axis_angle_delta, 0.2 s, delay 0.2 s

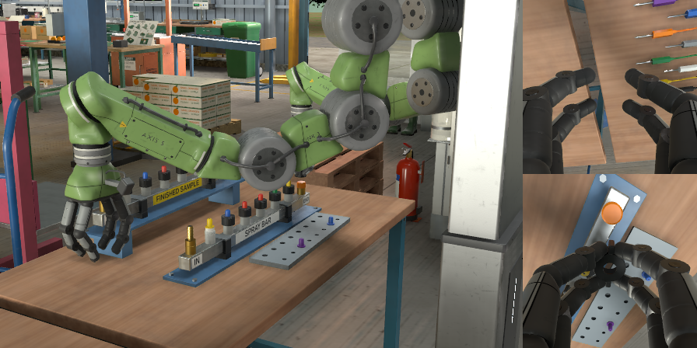R 478 -377 142, 0 -1 -100, -88 -48 0, 5, tips 19 -9 147, 18 11 146, -18 10 148, -18 -11 146. L 426 494 204, 0 0 -100, 17 99 0, 28, tips 18 22 147, 18 -22 146, -18 -22 147, -18 22 147. Base. Camera -380 1342 633, 48 -84 -26, -87 -50 0

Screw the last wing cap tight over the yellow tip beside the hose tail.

right position: 2.4 12.2 0.5; rotation: 0.04 0.01 1.00 15.4; gripper: 0.0; thumb: -0.1 1.3 -0.6; index: 0.0 -1.5 -0.6; middle: 0.0 -2.1 -1.0; ring: 0.0 1.6 -0.7
left position: 0.0 0.0 0.0; rotation: -0.33 -0.94 0.10 0.1; gripper: 2.8; thumb: 0.0 0.1 0.0; index: 0.0 0.1 0.0; middle: 0.0 0.0 -0.1; ring: 0.0 0.0 -0.1
base: 0.0 0.0 0.0
